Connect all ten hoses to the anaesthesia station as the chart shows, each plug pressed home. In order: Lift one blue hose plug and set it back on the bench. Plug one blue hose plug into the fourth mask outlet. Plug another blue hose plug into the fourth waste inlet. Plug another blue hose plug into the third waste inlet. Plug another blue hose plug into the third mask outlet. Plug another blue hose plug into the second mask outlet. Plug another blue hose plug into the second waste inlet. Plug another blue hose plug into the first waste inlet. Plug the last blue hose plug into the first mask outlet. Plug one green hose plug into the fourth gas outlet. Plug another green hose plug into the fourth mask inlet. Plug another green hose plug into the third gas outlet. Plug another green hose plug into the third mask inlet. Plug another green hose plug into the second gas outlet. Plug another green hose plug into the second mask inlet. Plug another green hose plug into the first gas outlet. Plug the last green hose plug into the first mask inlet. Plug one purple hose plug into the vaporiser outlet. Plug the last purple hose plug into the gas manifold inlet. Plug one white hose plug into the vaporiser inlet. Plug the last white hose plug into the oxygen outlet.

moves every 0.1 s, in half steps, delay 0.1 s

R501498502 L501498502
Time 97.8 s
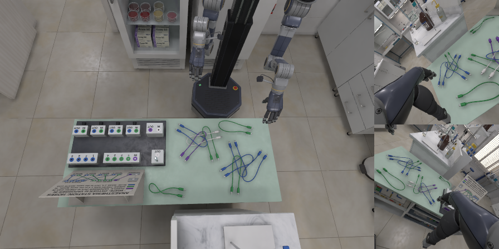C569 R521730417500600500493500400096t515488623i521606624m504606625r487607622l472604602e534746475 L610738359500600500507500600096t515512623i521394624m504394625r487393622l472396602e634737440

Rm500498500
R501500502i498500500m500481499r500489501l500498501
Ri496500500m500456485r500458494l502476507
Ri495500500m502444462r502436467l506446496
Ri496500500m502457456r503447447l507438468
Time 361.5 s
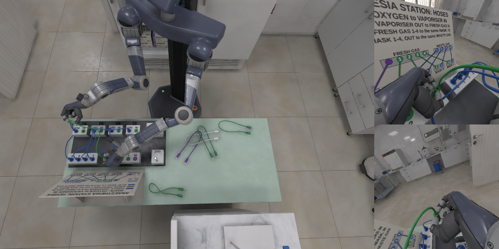C569 R358737338473555421405500532003t518533607i519557609m506545563r490543556l478541551e434762416 L390786304435572525532495595003t520467607i518443608m506455563r490457556l478459551e502733349

L501500504
L501492504
L500484503
L500476503
L501482504
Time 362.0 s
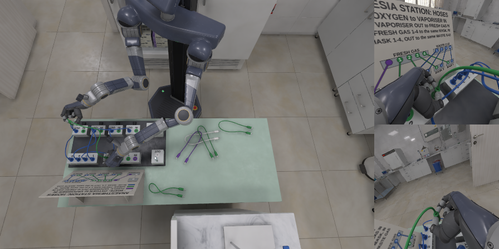C569 R358738337473555421405500532003t518533607i519557609m506545563r490543556l478541551e434762416 L390785304436572526532495595003t519467607i518443608m506455563r490457556l478459551e502732349

hold
hold
hold
L503508500499500501500
L503514497496498501500
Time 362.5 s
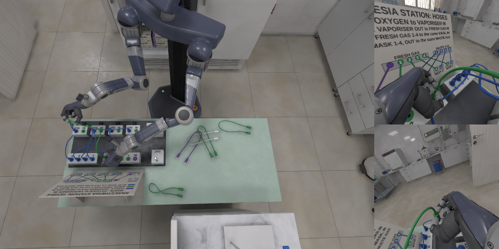C569 R358738337473555421405500532003t518533607i519557609m506545563r490543556l478541551e434762416 L390783304436572525532495595003t519467607i518443608m506455563r490457556l478459551e502731348

L501514499
L500508500499500501500
L500508503
L501508504
L501510504
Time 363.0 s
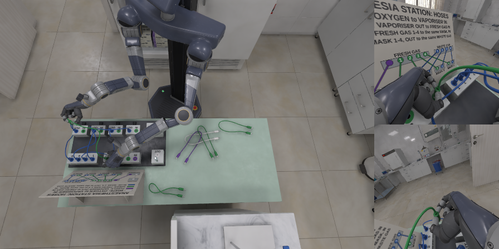C569 R358738337473555421405500532003t518533607i519557609m506545563r490543556l478541551e434762416 L390786303435572524532497595003t519467607i518443608m506455563r490457556l478459551e502733349

hold
hold
hold
hold
L504500504
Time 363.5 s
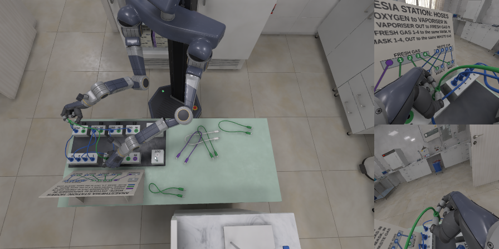C569 R358738337473555421405500532003t518533607i519557609m506545563r490543556l478541551e434762416 L390786303434572524531497595003t520467607i518443608m506455563r490457556l478459551e501733349

L504492504
L501484504
L501478504
L501482504
hold
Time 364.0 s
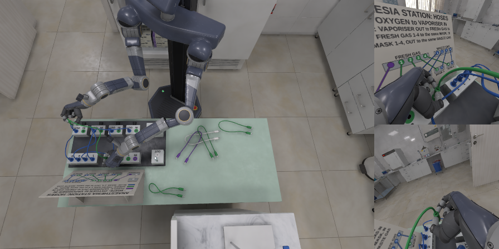C569 R358738337473555421405500532003t518533607i519557609m506545563r490543556l478541551e434762416 L390783303435572524532497595003t519467607i518443608m506455563r490457556l478459551e503732349

hold
hold
L497508506498500504500
L497514508495500510500e498516504
L498514507e498512504
L501510504e496508504
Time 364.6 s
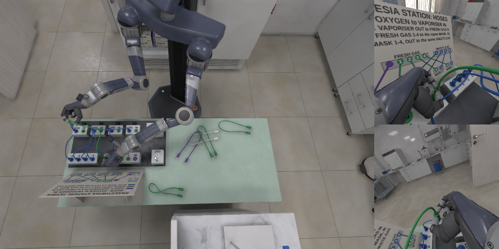C569 R358738337473555421405500532003t518533607i519557609m506545563r490543556l478541551e434762416 L390785303432570523532500595003t519467607i518443608m506455563r490457556l478459551e503733349

L501510504
L501510504
hold
hold
hold
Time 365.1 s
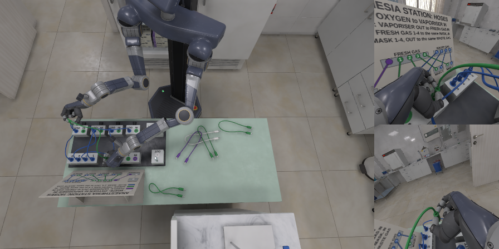C569 R358737338473555421405500532003t518533607i519557609m506545563r490543556l478541551e434762416 L390786303431569522531501595003t520467607i518443608m506455563r490457556l478459551e503734349

L500500506
L500492506
L500484506
L501478504
L503484503
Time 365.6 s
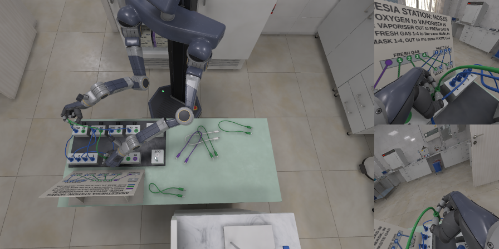C569 R358738337473555421405500532003t518533607i519557609m506545563r490543556l478541551e434762416 L389785304432570523532500595003t519467607i518443608m506455563r490457556l478459551e503733349

hold
hold
hold
L501504504501502501500
Rt502516492i504482485 L503512503503502500500
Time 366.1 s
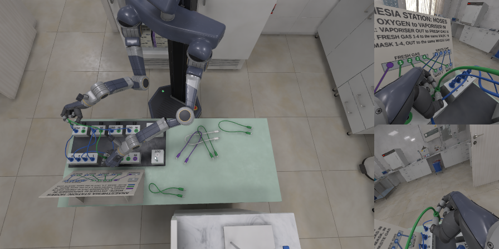C569 R358738337473555421405500532003t518533607i519557609m506545563r490543556l478541551e434762416 L390783303432570523532500595003t519467607i518443608m506455563r490457556l478459551e503732349

L503512503
L500508503
L500508503
L501508504
L503508503
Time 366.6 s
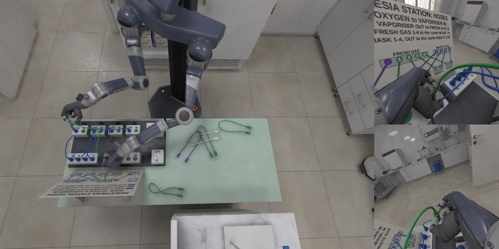C569 R358738337473555421405500532003t519533607i518557608m506545563r490543556l478541551e434762416 L390786303432569524533499595003t520467607i518443608m506455563r490457556l478459551e503735350

hold
L501508504
hold
L501506504
L501498504
L501490504
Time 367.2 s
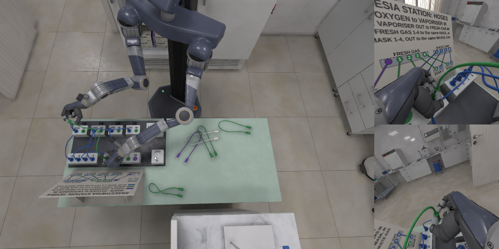C569 R358738337473555421405500532003t519533607i518557608m506545563r490543556l478541551e434762416 L390786303432569524532499595003t520467607i518443608m506455563r490457556l478459551e502735350

L501482504e500484494
L501478504
L501484504500500500500
hold
hold
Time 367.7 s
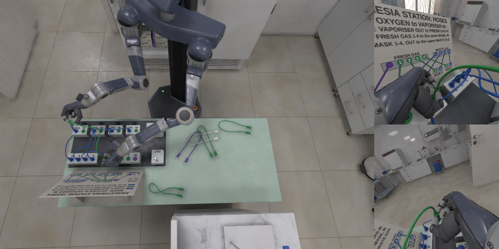C569 R358738337473555421405500532003t519533607i518557608m506545563r490543556l478541551e434762416 L390783304432569524532499595003t519467607i518443608m506455563r490457556l478459551e503732349

hold
L501502501495500507500
L503506500492498512500
L503508503
L501506504498500504500
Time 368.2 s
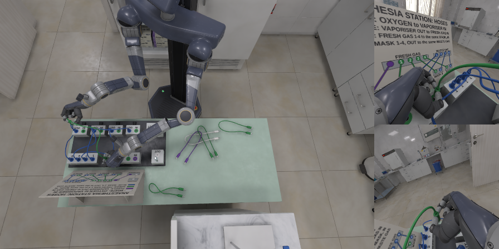C569 R358738337473555421405500532003t519533607i518557608m506545563r490543556l478541551e434762416 L390784303428566522532503595003t519467607i518443608m506455563r490457556l478459551e504734349

L501506504
L501508504
L500508503
L500508503
L501504504
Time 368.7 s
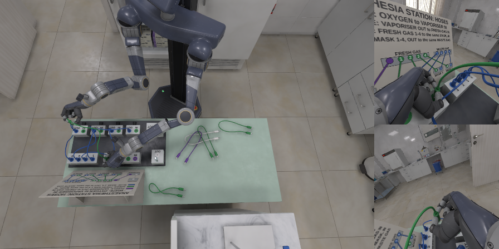C569 R358738337473555421405500532003t519533607i518557608m506545563r490543556l478541551e434762416 L390786303428566522532504595003t519467607i518443608m506455563r490457556l478459551e504737350

hold
hold
hold
hold
hold
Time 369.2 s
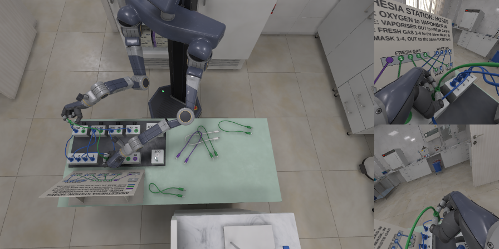C569 R358738337473555421405500532003t519533607i518557608m506545563r490543556l478541551e434762416 L390787303428566522532504595003t519467607i518443608m506455563r490457556l478459551e504737350

hold
L501500504499500499500
L501500504497500494500t500484491i503515491
L501502504496500490500t500486493i503513493l500499500
L500506506496500487500t499488494i502512494
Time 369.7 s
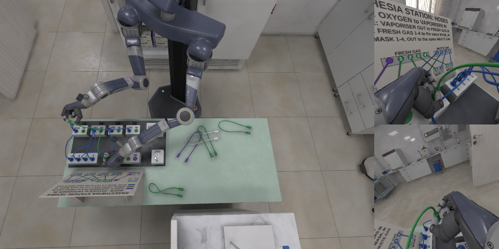C569 R358738337473555421405500532003t519533607i518557608m506545563r490543556l478541551e434762416 L390787303430568521532504595003t519467607i519443608m506455563r490457556l478459551e504737350

L501508504496498487500t499489494i502511494
L503506503t499489495i502510495
Lt500490495
hold
Lt500491495i502509495
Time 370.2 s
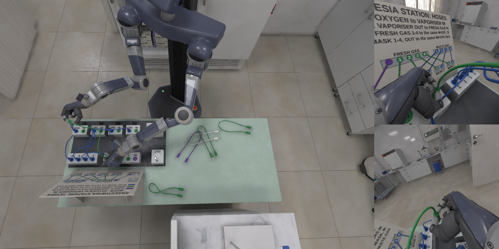C569 R358738337473555421405500532003t519533607i518557608m506545563r490543556l478541551e434762416 L390788303434573519532504595003t519467607i518443609m506455563r490457556l478458551e502734349

Lt500489495i502511494
Lt500483491i503516490m500501501r500500501l501501501
L503502506t501481489i504518488
L503510506
L503518506r500500499
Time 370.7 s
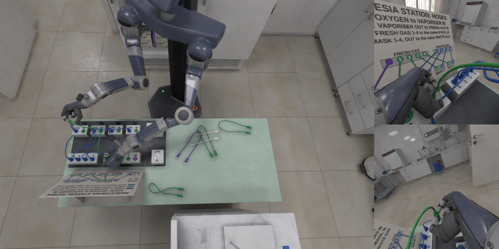C569 R358738337473555421405500532003t519533607i518557608m506545563r490543556l478541551e434762416 L390788303434573519531504595003t519467607i519443608m507456563r490457557l479459552e502734349

L503524506500500497500m500499499l500499499
L503526506e490506504
L503524506e491506502
Rt500517492 L503522506e493508504
L503514506
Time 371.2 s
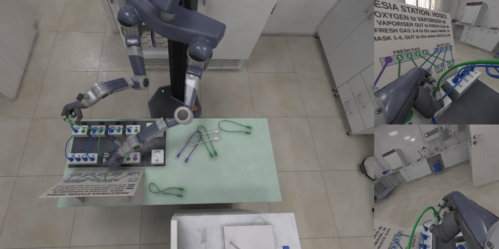C569 R358737338473555421405500532003t519533607i518557608m506545563r490543556l478541551e434762416 L390790303434572518531505595003t520467607i518443608m506455563r490457556l478458551e501734350

L503506506
hold
hold
hold
L503504506
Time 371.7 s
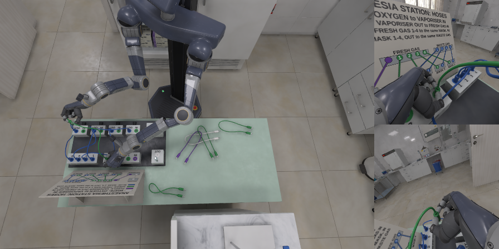C569 R358738337473555421405500532003t518533607i518557608m506545563r490543556l478541551e434762416 L390790303434573518531504595003t520467607i518443608m506455563r490457556l478458551e501734350

L503502506t499483491i503515491m500501501r499500501l501501501
L503500506t498493496i501505496m500501505r500503503l500500503
Lt497503499i499494499m500501507r500502506l501502507
L503498506t497506500i498490499m500502509r500502509l501502507
L511488500t498507501i499489500m500501507
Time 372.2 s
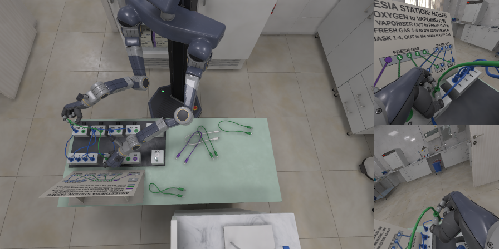C569 R358738337473555421405500532003t518533607i518557608m506545563r490543556l478541551e434762416 L390790303435573519531504595004t519468606i518440607m507456568r490459560l479459555e502734349

L520476498i499493501m500500505l500501503
L516480499t500502500i500499500
Lr500500501
hold
Lt499500500
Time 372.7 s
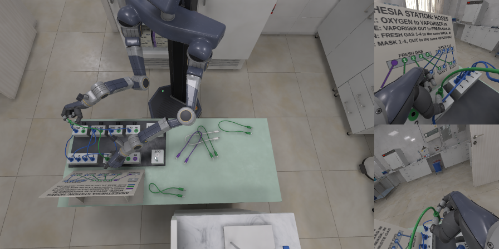C569 R358738337473555421405500532003t518533607i518557608m506545563r490543556l478541551e434762416 L393787302435573519531504595014t518473606i517433608m507456574r490460566l479461560e505732348

hold
hold
L518478499
L536456497e540476488
L545432502501500501500e553464484
R498498504 L546416509e561460487
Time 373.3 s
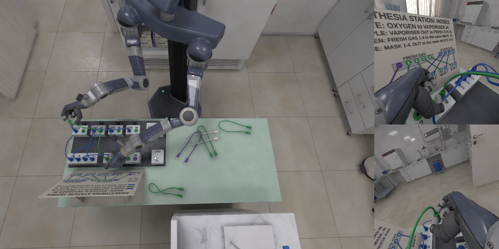C569 R358738337473555421405500532003t518533607i518557608m506545563r490543556l478541551e434762416 L396782301434573519531504595013t517473606i517433608m507456574r490460566l479461560e510730347

R487498512500502500500 L546408512503498503500e563460491
R472500520501504499500 L545408516e558460495
R464516525503508497500 L550412519503500503500e558458498
R462534527506510497500 L560420524503500503500e569458504
R472550520507510499500 L571434527503498506500
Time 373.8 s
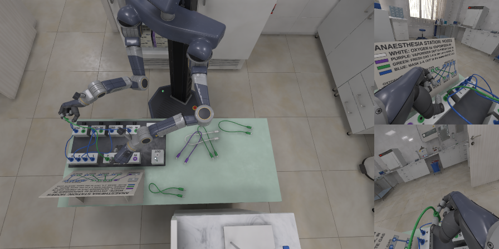C569 R353739341471556422406500535003t518533607i518557608m506545563r490543556l478541551e432762416 L410758304432571519530503595013t517473606i517433608m507456574r490460566l479461560e527718344

R482560513506508497500 L582448530
R491564508506508497500 L589466532503498503500e592488530
R495566507506508497500 L593480534504498504500e588492536
R497566506504508499500 L596486534
R497566506503508497500 L596488534503500503500
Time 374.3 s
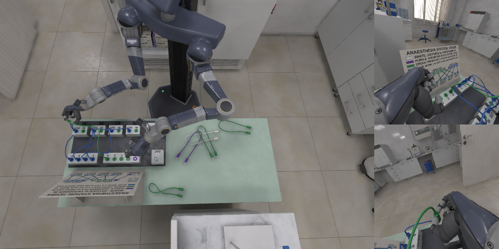C569 R348756344467562429409500542003t518533607i518557608m506545563r490543556l478541551e432767421 L433746311429568518527502596013t517473606i517433608m507456574r490460566l479461560e552713351

R497566506503506497500 L596492534503500503500
R496566504503506497500 L596490534503500503500e583504570
R496566504 L596490534504498504500e576508577
R498564504501502499500 L591492534e567514579
R500548503 L572492529503500503500e547516566
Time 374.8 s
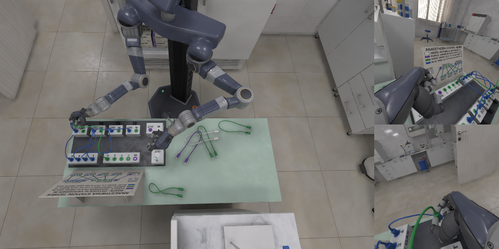C569 R347775345464564432412500547003t518533607i518557608m506545563r490543556l478541551e432771427 L460744319427566518525501597013t517473606i517433608m507456574r490460566l479461560e576714369

R500534503 L550494519e530518548
R499516501 L524496508e512510522
L504498504e504502504
R499500501
hold
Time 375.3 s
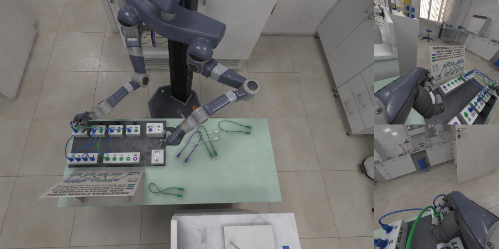C569 R347783345463564433412500548003t518533607i518557608m506545563r490543556l478541551e431773429 L472743323426565519525500597013t517473606i517433608m507456574r490460566l479461560e584717380

hold
L500498503
hold
R498498504
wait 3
R500508503495500507500
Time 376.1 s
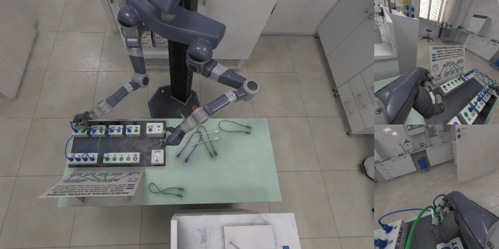C569 R347783345464564433412500548003t518533607i518557608m506545563r490543556l478541551e431773429 L472743323426565519525500597013t517473606i517433608m507456574r490460566l479461560e584717380

R501516501493500510500
R503514503494500505500
R500510503
R500510503499500501500
R500510503t500517491i504482487
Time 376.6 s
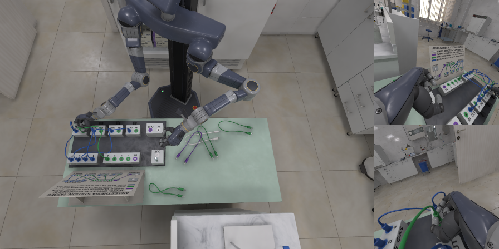C569 R347786345461560430412498548003t518533607i518557608m506545563r490543556l478541551e431775432 L472743323426565519525500597013t517473606i517433608m507456574r490460566l479461560e584717380

R500506503
hold
hold
R500502503509500495500t500514493i503484489m500500499l500501499
R500502503517500489500t500512494i503486490
